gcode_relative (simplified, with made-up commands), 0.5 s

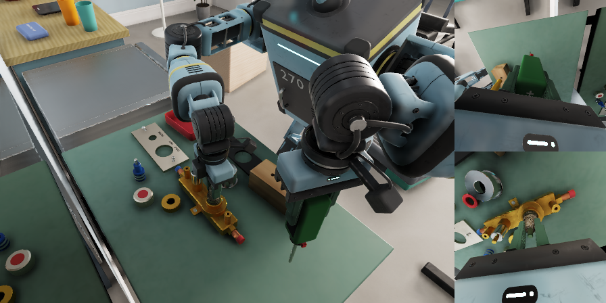R 501 77 941, 0 -1 -100, 18 98 -1, 19. L 501 328 1137, -2 0 -100, 93 -37 -1, 42. Base. Camera 766 456 1517, -45 -56 -69, -79 61 2

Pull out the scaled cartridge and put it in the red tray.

T1 G91 G1 X-20.1 Y-43.4 Z46.3 A0.0 B0.0 C0.0 S9.8
T2 G91 G1 X0.0 Y0.0 Z0.0 A0.0 B0.0 C0.0 S29.8
